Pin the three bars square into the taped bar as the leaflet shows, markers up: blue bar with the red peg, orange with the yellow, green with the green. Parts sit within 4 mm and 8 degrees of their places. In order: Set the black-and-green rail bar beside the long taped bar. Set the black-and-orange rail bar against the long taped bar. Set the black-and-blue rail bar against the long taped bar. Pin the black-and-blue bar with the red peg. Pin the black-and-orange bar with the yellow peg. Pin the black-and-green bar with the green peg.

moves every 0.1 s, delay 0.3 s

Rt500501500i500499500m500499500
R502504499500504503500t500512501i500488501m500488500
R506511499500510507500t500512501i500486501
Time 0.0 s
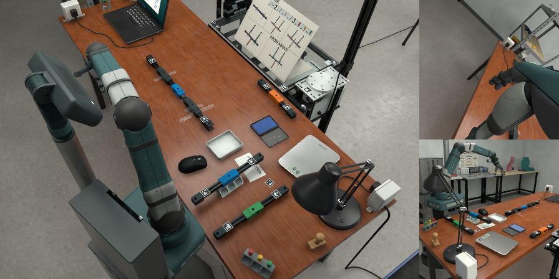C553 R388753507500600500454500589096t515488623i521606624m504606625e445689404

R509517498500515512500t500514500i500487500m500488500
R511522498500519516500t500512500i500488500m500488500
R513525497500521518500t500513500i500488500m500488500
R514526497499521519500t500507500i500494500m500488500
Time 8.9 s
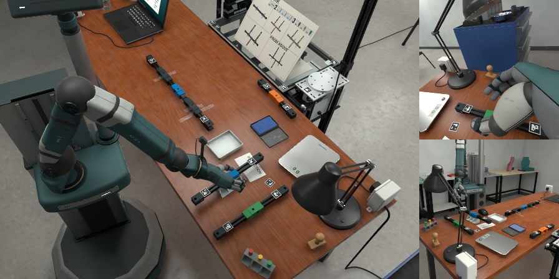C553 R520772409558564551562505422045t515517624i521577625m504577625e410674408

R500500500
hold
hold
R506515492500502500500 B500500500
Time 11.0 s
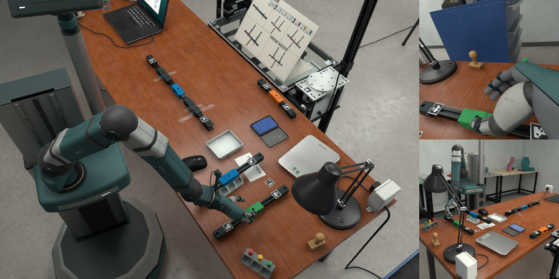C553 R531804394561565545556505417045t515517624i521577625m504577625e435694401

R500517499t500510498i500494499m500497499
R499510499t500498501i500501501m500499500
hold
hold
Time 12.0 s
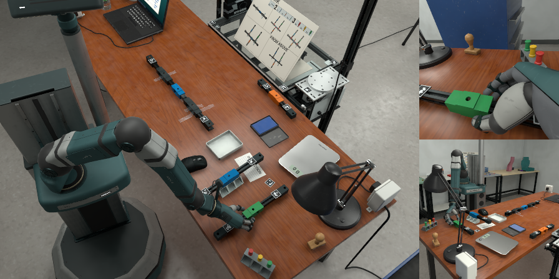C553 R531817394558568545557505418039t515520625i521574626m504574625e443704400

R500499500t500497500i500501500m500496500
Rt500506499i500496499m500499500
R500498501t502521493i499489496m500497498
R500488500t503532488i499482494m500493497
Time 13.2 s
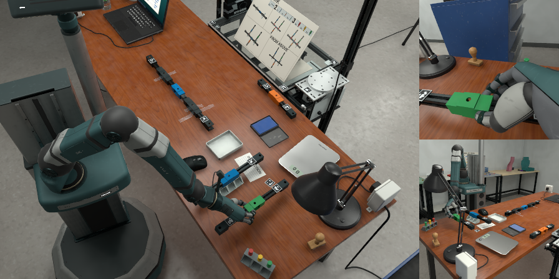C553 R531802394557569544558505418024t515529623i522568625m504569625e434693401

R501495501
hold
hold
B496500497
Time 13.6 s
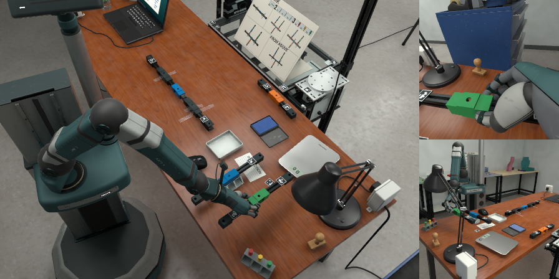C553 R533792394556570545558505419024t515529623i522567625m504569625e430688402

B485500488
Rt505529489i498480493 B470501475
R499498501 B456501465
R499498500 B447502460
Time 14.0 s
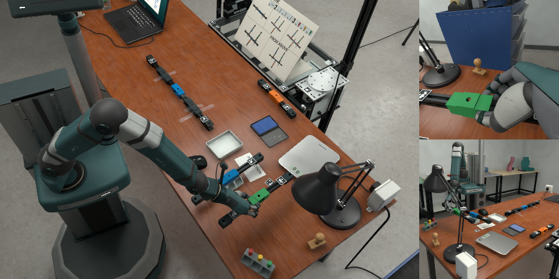C553 R533792394556570545558505419024t515529623i522567625m504569625e429688402

R499499500 B444502457
B447502457
B456501464
B468501474
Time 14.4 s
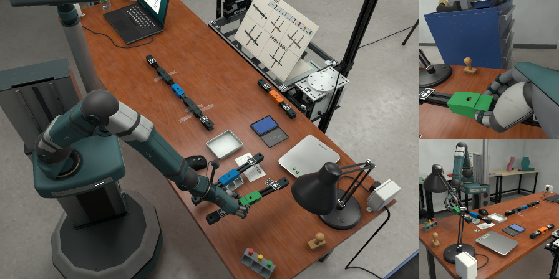C553 R524792394560570539550505413024t516529624i520568625m503568624e421688412

B483500486
R501500500 B493500497
R501500500 B493500503
B486500505
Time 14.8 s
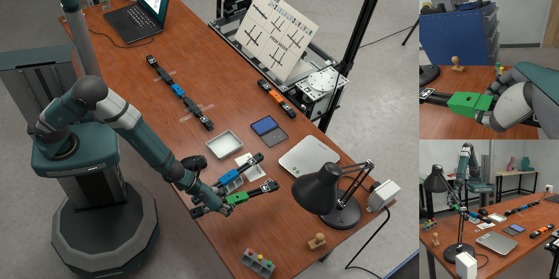C553 R512792395564570532540505408024t516529624i520568625m503568624e413688424

Rt502529489m501491497 B478500508
B470500512
B463499516
B457499518
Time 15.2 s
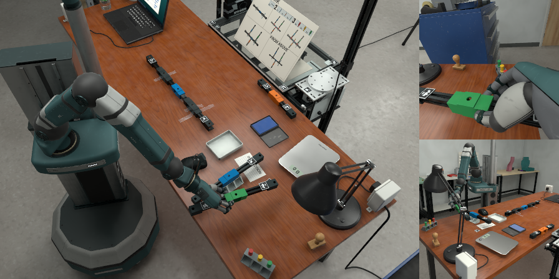C553 R512792399564570532540505409024t516529624i520568625m503568624e412688429

B452499519
B446499520
R500499501 B441499523
B437498524
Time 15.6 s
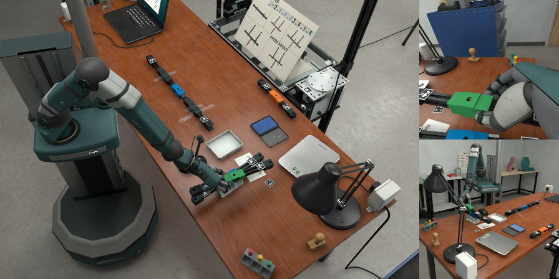C553 R512792421563570535544505410024t515529624i520568625m504568624e410688446

B434498526
B430498526
B429498527
B427498528
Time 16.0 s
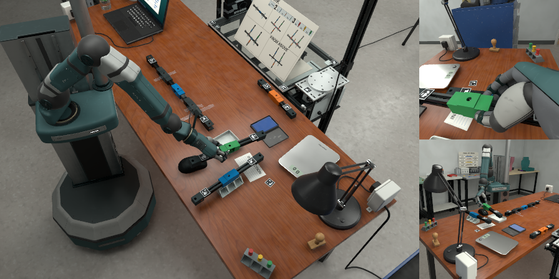C553 R509792456560570539550505414024t515529624i520568625m504568624e406688474

R499499501 B426498528
B426498528
B428498528
B430498526
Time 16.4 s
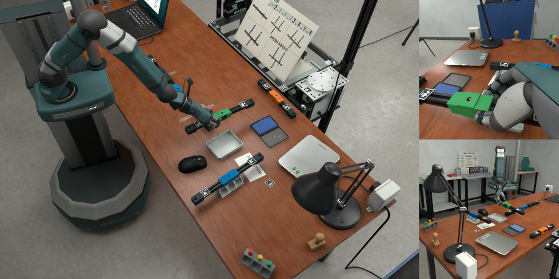C553 R503792493557570543556505417024t515529624i520568625m504568624e398688507

B432498525
B434498525
B438498524
B443499521
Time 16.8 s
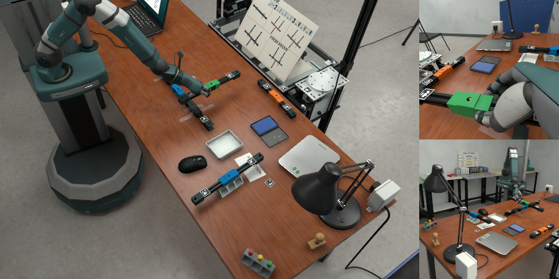C553 R491792540553570549564505423024t515529624i520568625m504568624e387688541

B448499518
R500499499 B453499518
B459499516
R500500499 B466499513
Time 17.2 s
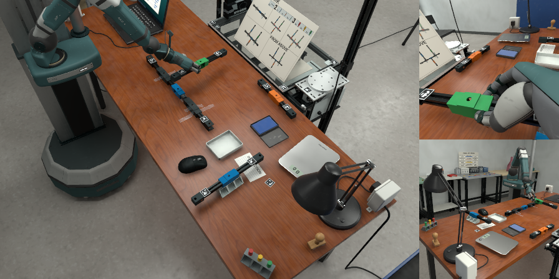C553 R479792576549570552569505428024t515529624i520568625m504568624e375688569

B473500510
B480500506
B487500505
hold
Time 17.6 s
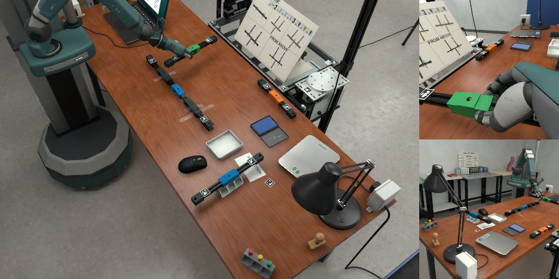C553 R470792599547570554572505431024t515529624i520568625m504568624e366688587

hold
Rt502529489
hold
hold
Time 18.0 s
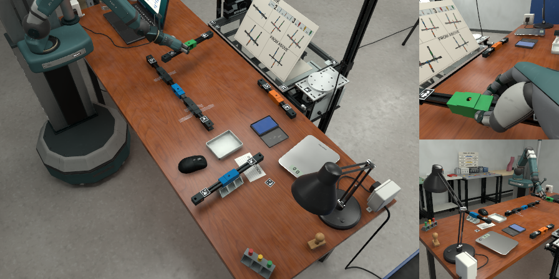C553 R466792607546570555573505432024t515529624i520568625m504568624e363688593

hold
R487501489500502500500
R474503477500504500500
R464504467500506499500
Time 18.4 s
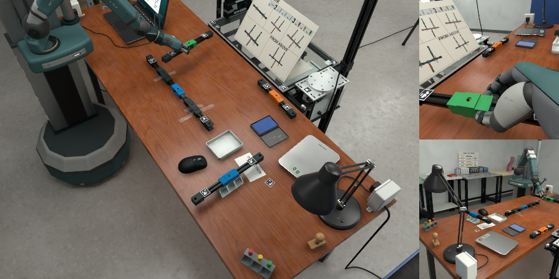C553 R466792607546570555573505432024t515529623i520568625m504569624e363688593

R459506462500507500500
R456507461500508500500
R455507460500509500500
R455507460500510500500
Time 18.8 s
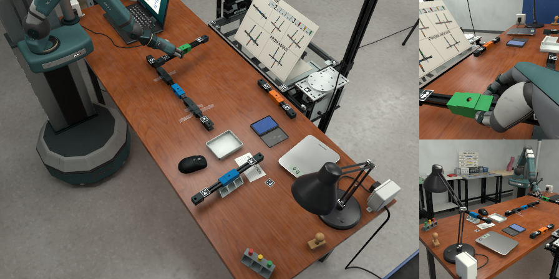C553 R459793600548570553571505429024t514529623i520568625m504569624e360685590

R457507462500510500500
R465505468500508500500
R475504477500506501500
R487502487
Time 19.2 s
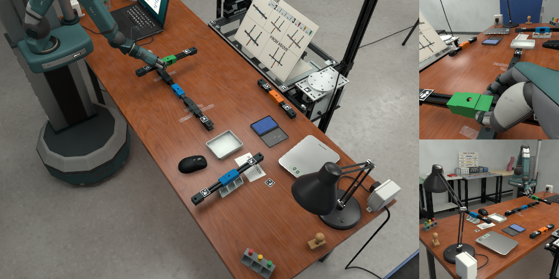C553 R439796581555569546560505420024t514529623i520568625m504569625e354681584

R495500495500501500500
hold
hold
R519500496
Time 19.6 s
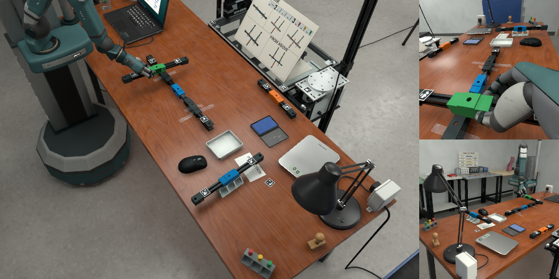C553 R427798571559570541553505415024t514529623i520568625m504569625e351679580

R538501493
R553503490
R560502489
R564501488500499499500
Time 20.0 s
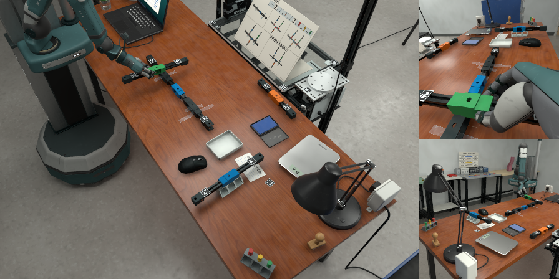C553 R430798570559570540552505415024t514529623i520567625m504569625e352680580

R564501488
R564501487
R563501487499499499500
R564501487
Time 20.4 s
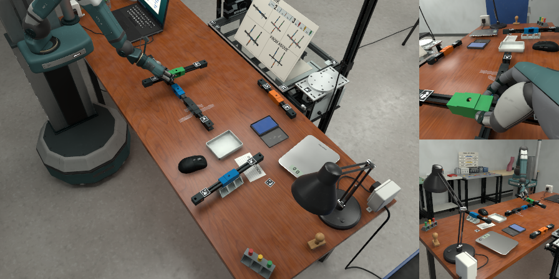C553 R455799566559570541553505415024t514529623i520567625m504569625e362688578

R564501487
R564501487
R561503487
R550511489
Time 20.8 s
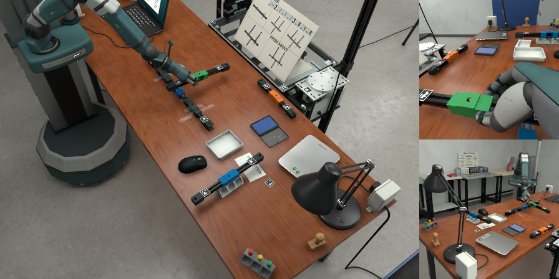C553 R482800561558570541554504416024t514529623i520567625m504569625e374702576

R535521492
R518528495499500499500
R506530497
R501524499
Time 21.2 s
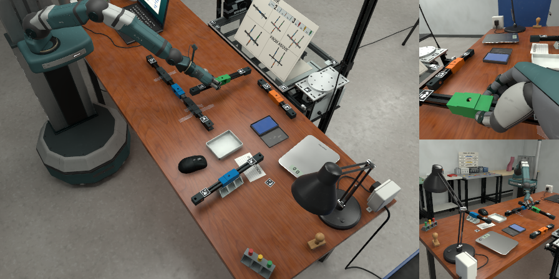C553 R507803556558570542554505416024t514529623i520567625m504569625e384723574

R499518499
R497513498t502513495i500491498m500492499
R495513497
Ri500488496m500495499
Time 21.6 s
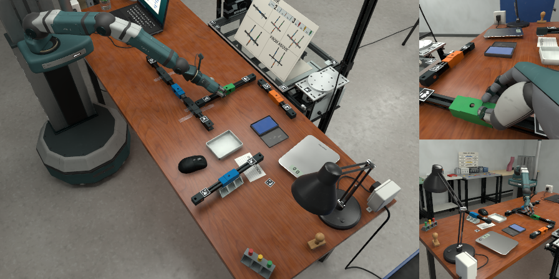C553 R512814555558570541555504416000t516545618i520555621m504564623e388737573

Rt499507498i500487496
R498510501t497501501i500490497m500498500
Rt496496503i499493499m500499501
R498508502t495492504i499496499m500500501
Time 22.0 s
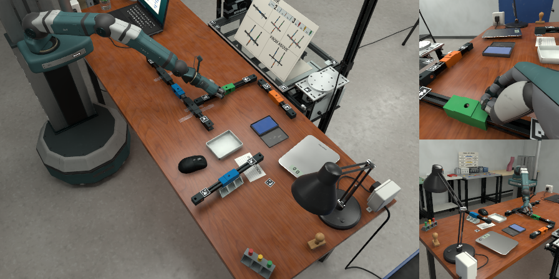C553 R512815554560569541554503416000t520551617i521558624m504558623e388737572

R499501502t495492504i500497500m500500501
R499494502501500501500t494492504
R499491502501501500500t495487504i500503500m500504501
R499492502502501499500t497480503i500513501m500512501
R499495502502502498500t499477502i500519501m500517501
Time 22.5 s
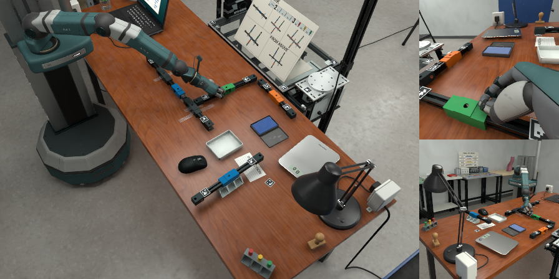C553 R511814554559569541554503416000t520547620i521558625m504559624e388736572

R499497502502502497500t499482500i500515500
R499498502502502497500t500490500
R499498503502502497500i500503500
R499498503502502497500m500501499
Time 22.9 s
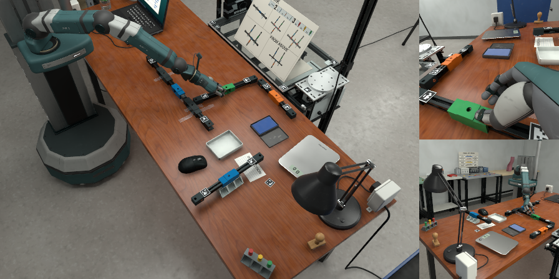C553 R511811555561567541553504415028t515527625i521569626m504570626e387733573

R499498502502501498500
R499499501502501499500
hold
hold
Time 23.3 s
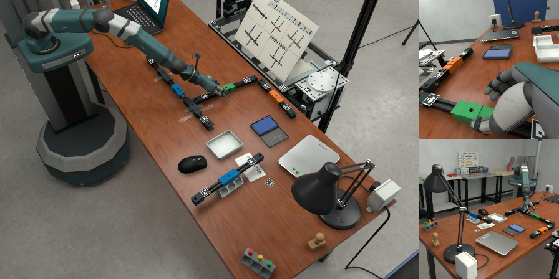C553 R511810556565563542551505414045t515517625i521577626m504577626e387732573

R500501500501501497500
R499503501503502494500
R498505501504503494500
R498504501503502494500
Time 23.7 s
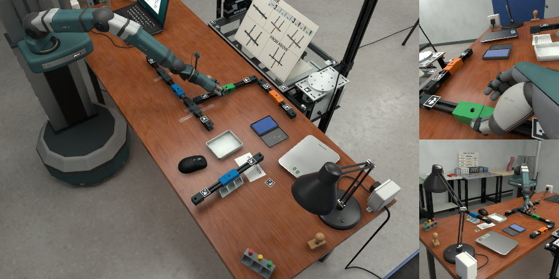C553 R511810556566562543550506414046t515516625i521577626m504577625e387731573

R498504501503502493500
R498506501504502493500
R499510501503502495500
R500513500502501497500t500503500i500497500m500497500
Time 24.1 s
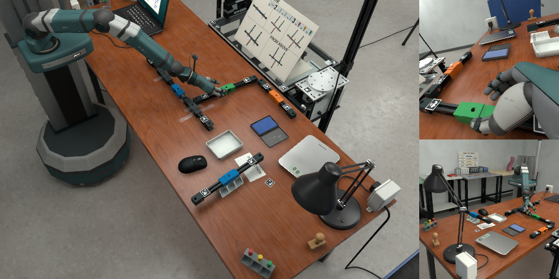C553 R510811556572554543548505412046t515516625i521577626m504577625e387732573

R500513500t500509499i500495499m500498500
R499510500t500503500i500497500m500497501
Rt500510498i500494499m500497499
Rt500498500i500501500m500499500
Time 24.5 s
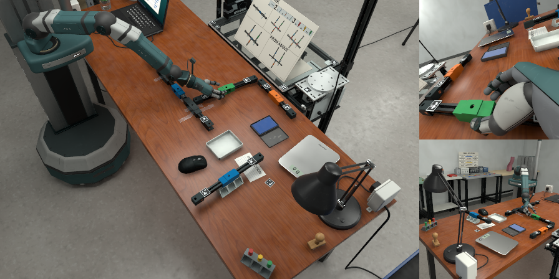C553 R510815557577547543546505411044t515517625i521576626m504577625e388736573

R500500499
hold
hold
R500498500497498504500
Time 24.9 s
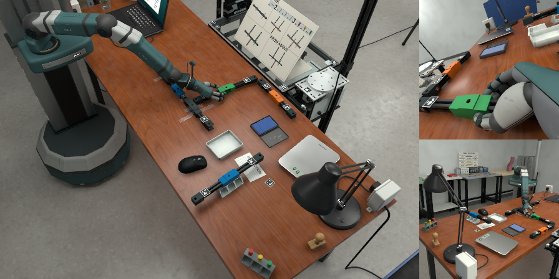C553 R510817557577546543546505411032t515525624i521571625m504573625e388738573

R501498500495497509500
R501497500494496511500
R500498500493495511500
R501498500494495511500
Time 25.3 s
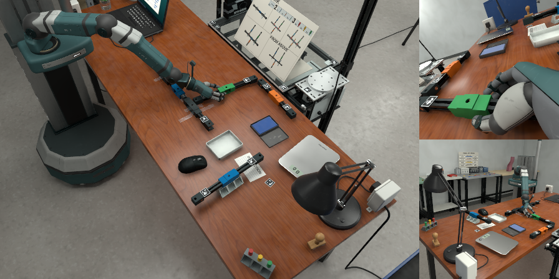C553 R510818557576549543547505412038t515520624i521574625m504574625e388738573

R501499500495496509500
R501499500497497505500
hold
hold
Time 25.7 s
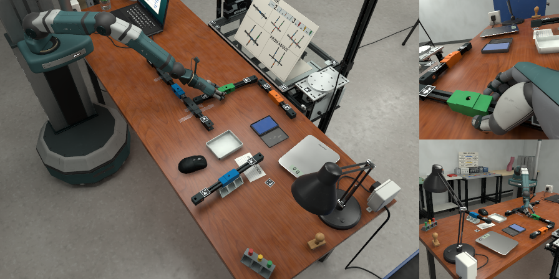C553 R510817557564564542552505415038t515520624i521574625m504574625e388736573

R499500500500500500500t500505500i500495500m500494500
Rt500511500i500489500m500488500
Ri500489500m500490500
Rt500505499i500499499m500500499
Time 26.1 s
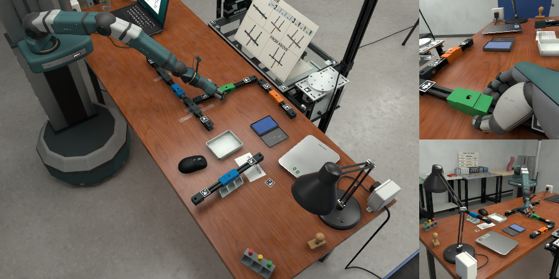C553 R510817557560568542554505416038t515520624i521574625m504574625e388736573

R500500500t501517494i499493497m501498497
Rt503529489i499486494m501494496
R500499499i499483494m500491496
R501499497t503528490i500480494m500487496
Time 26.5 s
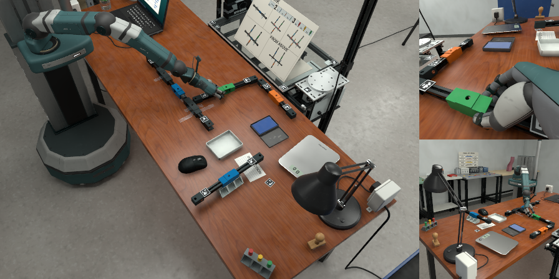C553 R510817557560568542553505416027t515525625i521567626m504567626e388736573

R503499495
R503500494
R503500494500500500500m501489496
R503500494499500500500
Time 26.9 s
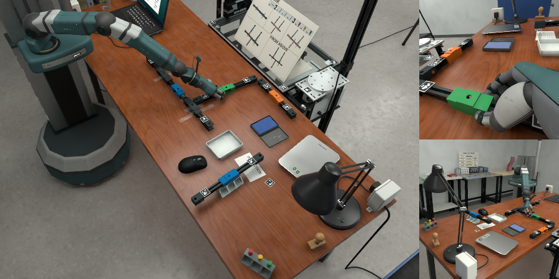C553 R510817556560568542553505416025t515529623i521568625m504569625e388736573

R503499494499500499500
hold
hold
hold
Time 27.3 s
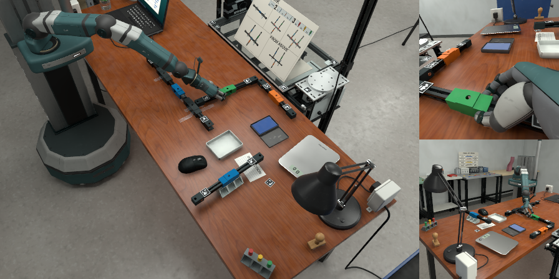C553 R512817554560569541553504415024t515528624i522567625m505568625e388739572

R500500499
hold
R500499500499499502500t504529489
R499499501497497504500
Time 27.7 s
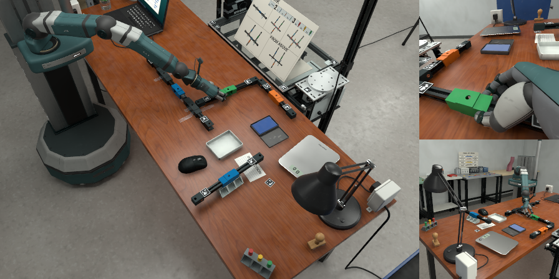C553 R512817553560568541553504415024t515528624i522567625m505568625e388739572

R499499501496497505500
R499499501497497505500
R499499501497496506500
R499499501497496505500
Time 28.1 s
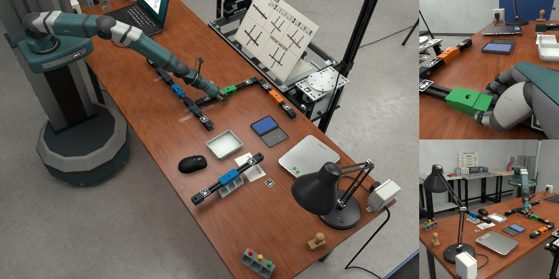C553 R512817553557572540555503417024t516528624i522567625m505568625e388740572

R499500501498497503500
R500500500499499501500
hold
hold
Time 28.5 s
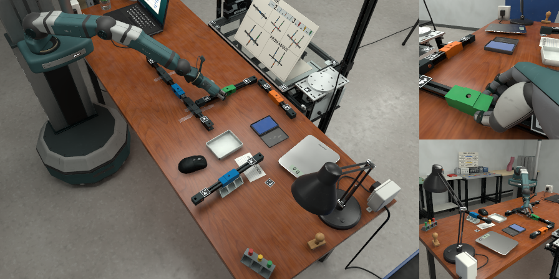C553 R511817553550577540558504419024t516528624i522567625m505568625e388740572

R499501499
R499501497
R499502496
R498502496500501500500
R496502495
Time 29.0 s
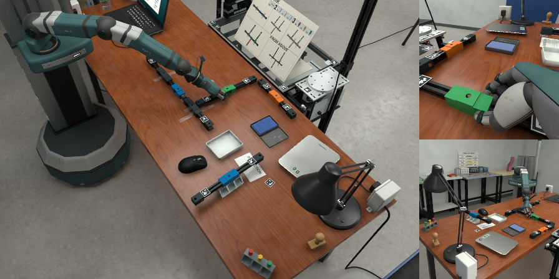C553 R511817553549577540559504419024t516528624i522567625m505568625e388740572

R495502494
R496501495
hold
hold
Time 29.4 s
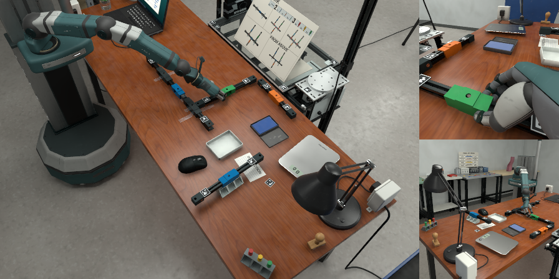C553 R511818552550577539558504419024t516528624i522567625m505568625e388740572

hold
R495501497499499502500
R490501496498498504500
R487500495497498505500
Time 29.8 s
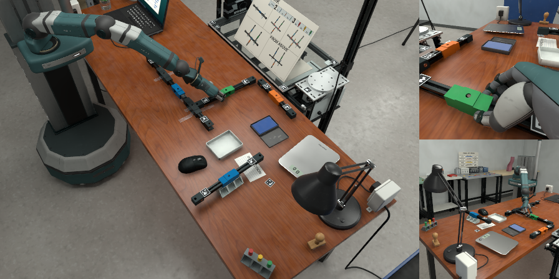C553 R510818551550577539558503419024t516528624i522567625m505568625e388739571

R488500495497498505500
R493501497498498503500
hold
hold
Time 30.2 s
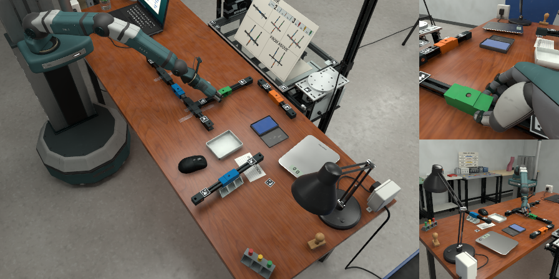C553 R506817550545581538560504420024t516528624i522567625m505568625e387735571

Rt503522492i498485495m499492497
Rt501508498i499495499m500497499
Rt500499500i500501500m500501500
Rt500497500i501503500m501503500
Rt500496500i501505500m500505500
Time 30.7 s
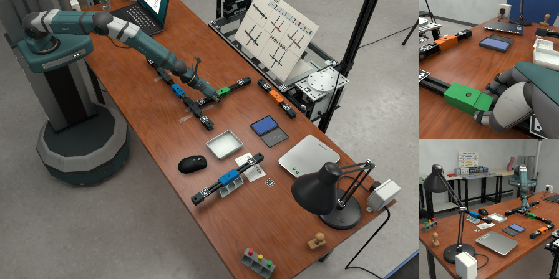C553 R505817549544582537561504421025t517528624i522567625m504568625e387734570

Rt499492500i500508500m500508500
Ri499505500m499505500
Rt499496500
hold
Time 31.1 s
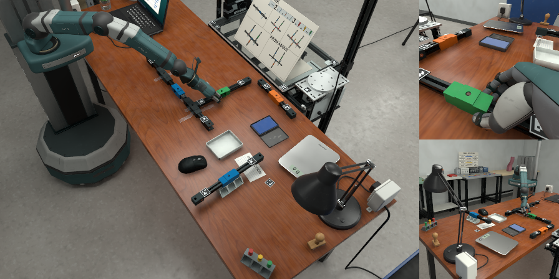C553 R505818549543582537561504421033t517524624i523572625m505572625e387734570

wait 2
R500499500501501499500t499512500i499489500m500488500
R500499500503503497500
R500499500503504496500t500511500i500489500m500489500
R500500500503503497500t501506499i500497499m500499499
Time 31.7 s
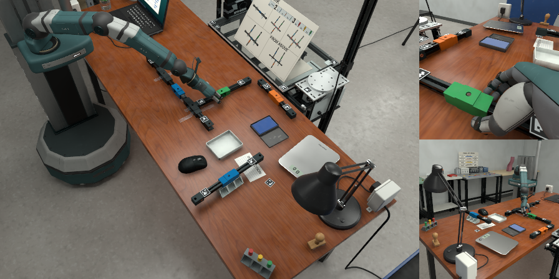C553 R505818549544582537561504420041t516519624i522575625m504575625e387734570

R500500500503503497500t502519494i499491497m500496497
R500500501503503497500t503530488i499484494m500492496
R500499500502502498500t503529489i499482494m500490496
Rt503530489i500479493m501487496
